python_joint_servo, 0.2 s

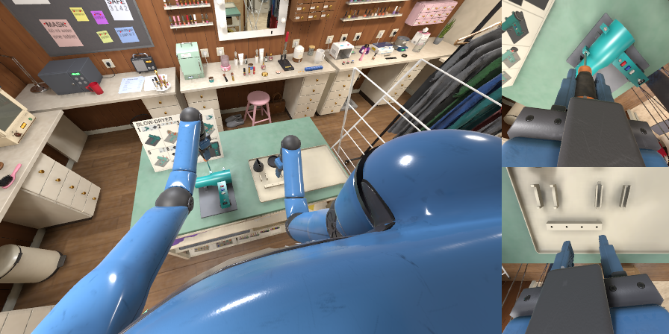R joints 23 8 105 0 -113 -23, 441 -370 122, 0 0 -100, 0 -100 0, 42. L joints -25 49 57 0 -105 -46, 638 -39 224, 0 0 -100, -94 -34 0, 30. Torso joints 827. Base. Camera 95 -30 860, 50 -23 -83, -42 -91 0
right.servo_j([0.405, 0.134, 1.836, -0.001, -1.968, -0.406])
right.gripper.move(0.042)
left.servo_j([-0.428, 0.850, 0.988, 0.002, -1.837, -0.794])
left.gripper.move(0.030)
torso.move(0.827)
base.move(0.000, 0.000, 0.000)

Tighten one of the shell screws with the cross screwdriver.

left.servo_j([-0.425, 0.848, 0.989, 0.002, -1.836, -0.318])
left.gripper.move(0.000)
